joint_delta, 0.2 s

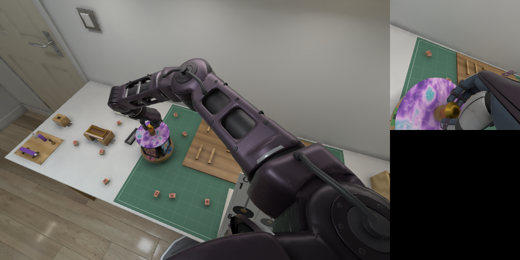R joints 85 5 -120 57 83 -79 136, 573 -58 991, -4 20 -98, 20 -96 -20, 22, tips 13 21 104, 21 55 104, 4 56 105, -8 36 47, -18 35 42. Torso joints 834. Base. Head -26 54. Camera 118 -33 1546, 53 -26 -81, -44 -90 0

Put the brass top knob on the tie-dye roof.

R502501500503498502492486t501509498i499496499m500496499r500499501l500500500 B500500500 E501500
